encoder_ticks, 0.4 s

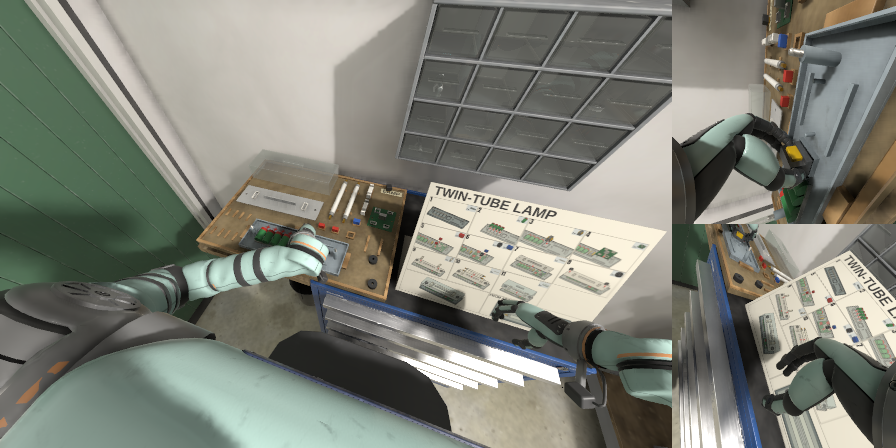R joints 19 98 -55 141 46 -34 53, 281 -281 1060, 0 0 -100, 82 57 0, 37, tips 13 15 104, 20 64 106, 5 64 105. L joints 18 38 -49 126 36 -136 86, 364 239 1023, 5 60 -80, -100 5 -3, 31, tips 13 -17 104, 21 -61 105, 5 -60 105. Torso joints 434. Base. Head 18 52. Camera 64 22 1559, 58 19 -79, 31 -95 0
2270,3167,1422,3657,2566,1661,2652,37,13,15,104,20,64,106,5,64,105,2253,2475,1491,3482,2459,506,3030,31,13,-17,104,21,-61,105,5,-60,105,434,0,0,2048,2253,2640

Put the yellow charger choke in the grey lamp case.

2269,3167,1422,3657,2566,1660,2653,37,13,15,105,20,64,106,5,64,105,2254,2479,1479,3470,2446,525,3032,16,14,-34,100,19,-52,103,5,-53,103,434,0,0,2048,2253,2640
